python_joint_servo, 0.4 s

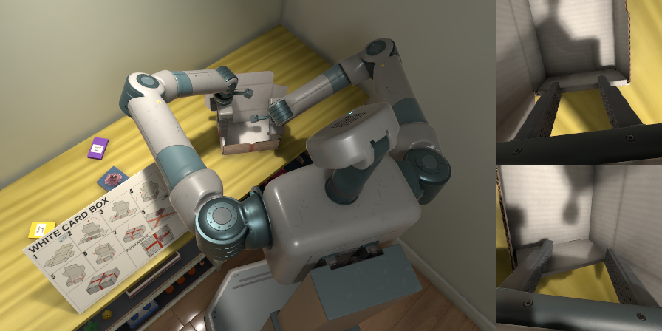R joints 84 21 -124 106 43 -70 29, 616 -121 67, 47 -13 -87, 85 -20 48, 81. L joints 86 17 -117 84 89 -62 -27, 628 69 82, 0 0 -100, -99 10 0, 58. Torso joints 850. Base. Camera -229 350 1367, 45 -22 -86, -30 -95 8
right.servo_j([1.468, 0.363, -2.170, 1.858, 0.746, -1.224, 0.513])
right.gripper.move(0.081)
left.servo_j([1.503, 0.289, -2.040, 1.465, 1.554, -1.075, -0.480])
left.gripper.move(0.058)
torso.move(0.850)
base.move(0.000, 0.000, 0.000)

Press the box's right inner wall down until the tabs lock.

right.servo_j([1.476, 0.373, -2.186, 1.861, 0.750, -1.222, 0.481])
right.gripper.move(0.080)
left.servo_j([1.480, 0.282, -2.051, 1.445, 1.540, -1.061, -0.487])
torso.move(0.848)
base.move(0.000, 0.000, 0.001)
